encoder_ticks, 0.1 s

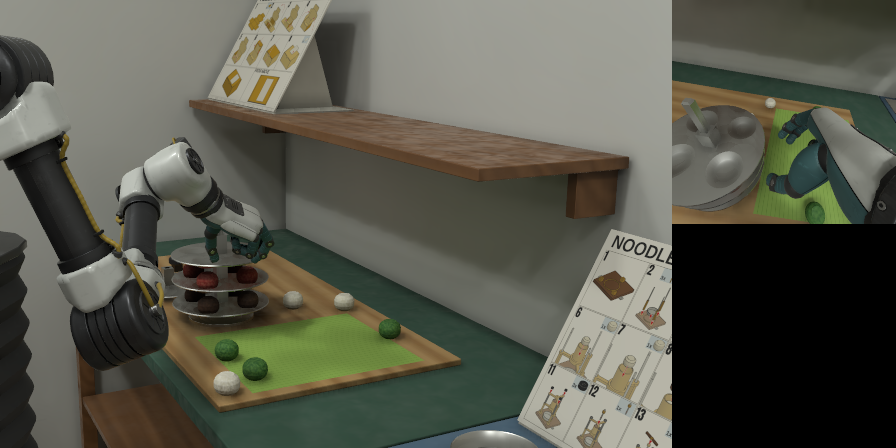R joints -3 24 126 -6 -86 84, 431 -362 162, 44 19 -88, 41 -91 0, 52, tips 15 13 124, 24 81 126, 6 80 125, -10 40 64, -21 39 59. Torso joints 388. Base. Camera -989 -723 540, 97 13 -22, 13 -99 1
2010,2318,3485,1980,1069,3002,52,15,13,124,24,81,126,6,80,125,-10,40,64,-21,39,59,388,0,0,2048

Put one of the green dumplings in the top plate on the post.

1944,2354,3506,1957,1003,3037,52,15,13,124,24,81,125,6,80,125,-10,40,66,-21,39,60,388,0,0,2048
